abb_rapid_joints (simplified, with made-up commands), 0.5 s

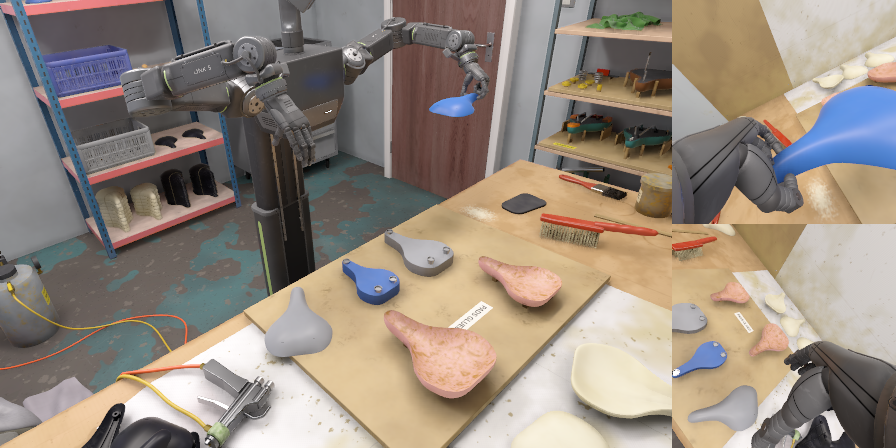R joints 161 76 -139 112 101 -81 24, 433 -357 479, -20 -3 -98, 97 13 -20, 81, tips 13 -10 103, 18 89 104, 3 90 105, -11 90 102, -24 88 86. L joints 49 106 -47 113 110 -48 12, 427 419 396, 1 -29 -96, -100 2 -1, 16, tips 14 -19 91, 14 -58 92, 5 -37 59, -8 -34 52, -18 -34 47. Torso joints 891. Base. Camera 1139 -937 831, -61 60 -51, 72 69 -6
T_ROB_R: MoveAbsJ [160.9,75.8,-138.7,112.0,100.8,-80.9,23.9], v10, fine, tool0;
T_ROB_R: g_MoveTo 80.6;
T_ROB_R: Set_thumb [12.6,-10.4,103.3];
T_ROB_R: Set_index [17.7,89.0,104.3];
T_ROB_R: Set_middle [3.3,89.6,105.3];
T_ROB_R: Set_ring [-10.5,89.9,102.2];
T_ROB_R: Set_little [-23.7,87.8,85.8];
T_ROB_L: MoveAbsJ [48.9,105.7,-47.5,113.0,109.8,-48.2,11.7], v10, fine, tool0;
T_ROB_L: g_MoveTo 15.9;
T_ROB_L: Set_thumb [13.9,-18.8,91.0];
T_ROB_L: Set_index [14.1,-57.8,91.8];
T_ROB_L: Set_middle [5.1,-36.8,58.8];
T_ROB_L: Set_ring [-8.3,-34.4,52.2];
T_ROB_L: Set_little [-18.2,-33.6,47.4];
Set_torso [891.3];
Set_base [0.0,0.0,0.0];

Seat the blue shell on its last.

T_ROB_R: MoveAbsJ [161.6,77.0,-138.8,111.9,100.5,-81.7,23.2], v80, fine, tool0;
T_ROB_L: MoveAbsJ [49.0,106.3,-47.1,114.2,109.6,-48.1,12.7], v80, fine, tool0;
T_ROB_L: g_MoveTo 1.2;
T_ROB_L: Set_thumb [15.1,-21.9,89.8];
T_ROB_L: Set_index [15.1,-51.8,89.6];
T_ROB_L: Set_middle [5.1,-36.9,58.3];
T_ROB_L: Set_ring [-8.4,-34.1,51.4];
T_ROB_L: Set_little [-17.9,-33.6,47.6];
Set_base [-16.7,-38.5,0.0];
